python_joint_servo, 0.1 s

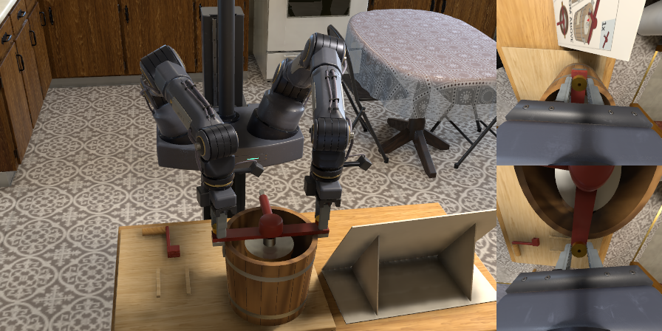R joints -13 62 5 42 -24 81 -83, 646 -88 242, 0 0 -100, 98 22 0, 28. L joints -12 58 -8 47 -14 78 99, 644 151 244, 0 0 -100, 100 -3 0, 28. Torso joints 590. Base. Camera 1669 -175 1045, -84 13 -53, 14 99 2
right.servo_j([-0.221, 1.087, 0.083, 0.741, -0.416, 1.421, -1.446])
right.gripper.move(0.028)
left.servo_j([-0.207, 1.008, -0.133, 0.822, -0.239, 1.366, 1.732])
left.gripper.move(0.028)
torso.move(0.590)
base.move(0.000, 0.000, 0.000)

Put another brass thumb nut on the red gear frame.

right.servo_j([-0.250, 1.088, -0.002, 0.740, -0.339, 1.412, -0.935])
right.gripper.move(0.000)
left.servo_j([-0.163, 1.004, -0.030, 0.826, -0.327, 1.373, 1.226])
left.gripper.move(0.000)
